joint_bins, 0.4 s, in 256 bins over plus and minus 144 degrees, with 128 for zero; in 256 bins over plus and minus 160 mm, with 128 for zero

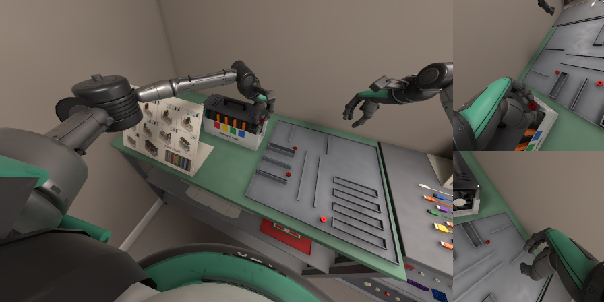R joints 51 38 -28 83 49 -79 3, 609 -274 236, 0 -1 -100, 96 27 -1, 28, tips 15 25 124, 24 68 125, 7 68 125, -10 40 66, -21 39 60. L joints 81 28 -84 77 73 -52 13, 595 31 186, 0 1 -100, -78 62 0, 23, tips 16 -27 124, 24 -66 126, 6 -63 124, -10 -41 60, -21 -40 54. Torso joints 368. Base. Head 17 49. Camera 85 23 571, 61 19 -77, 28 -96 -1

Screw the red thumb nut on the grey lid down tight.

128 128 128 128 128 128 128 73 128 128 128 128 128 128 128 128 128 128 128 128 128 128 128 129 121 126 129 107 108 177 65 128 128 128 128 130 128 129 127 129 128 129 130 128 128 129 128 128 128 128 128 128
